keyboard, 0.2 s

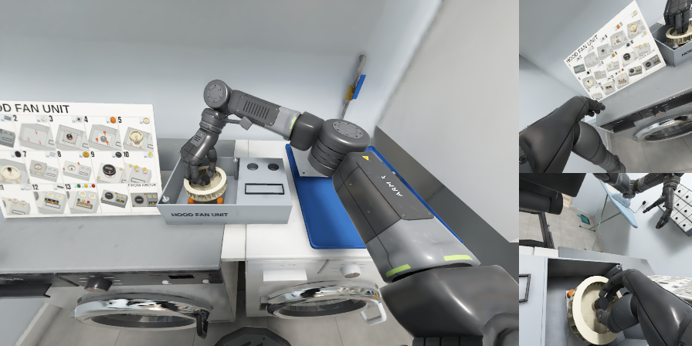R -141 356 366, 1 100 0, -63 1 -78, 19, tips 15 30 124, 24 65 125, 7 64 125, -10 40 63, -21 39 57. L -487 241 25, 0 100 0, 25 0 -97, 96, tips 15 12 123, 21 -106 124, 4 -106 125, -13 -107 122, -28 -104 102. Base. Head -20 35. Camera 445, 3 67 74, 100 -5 0

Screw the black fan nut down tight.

R> d1 r1 e23 x15 thumb 0 -1 1 ring 0 0 -2 little 0 0 -2
